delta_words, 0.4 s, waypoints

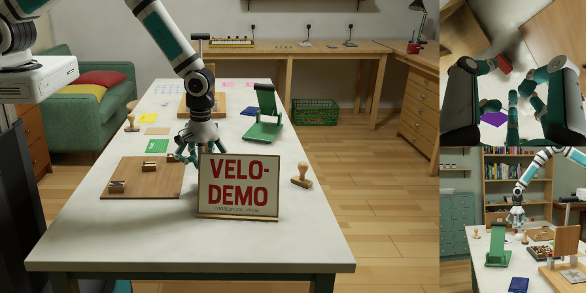R -55 493 971, 0 100 0, -5 0 100, 44, tips 0 -54 147, 25 -8 109, 11 15 146, -10 14 146, -25 -8 108. Base. Camera 558, 0 40 91, 100 0 0

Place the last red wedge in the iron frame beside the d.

R down 6 away 2 tipaway 0 open 1t500500500i500501500m500501501r500501501l500500500 B500501500
